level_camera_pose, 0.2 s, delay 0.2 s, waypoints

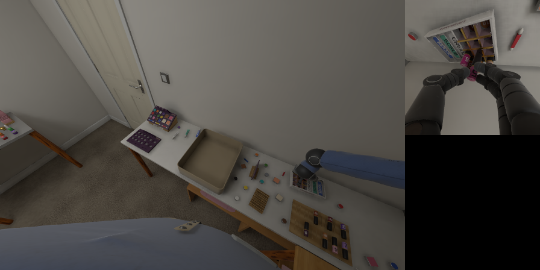R 671 849 381, 58 77 28, -64 22 73, 9, tips 0 -17 177, 15 12 176, -15 18 178. Base. Camera 968, 0 76 65, 100 1 0
R668712345558577528436522573009t500500500i500500500m500500500 B500500500

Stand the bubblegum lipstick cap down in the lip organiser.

R668713345559576525436526573000t500506498m500491497 B500500499
